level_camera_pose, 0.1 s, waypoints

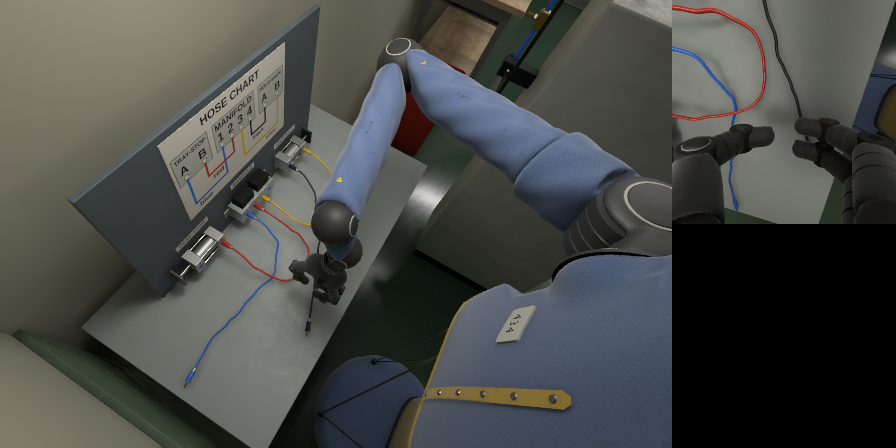R 65 918 319, -19 98 3, 87 19 -46, 22, tips 0 -23 159, 15 21 160, -15 21 160. Base. Camera 1011, 13 86 49, 99 -15 0
R516730330481598503587519454022t500500500i500500500m500500500 B500500500

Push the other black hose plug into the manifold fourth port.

R518735311498600499597502477022
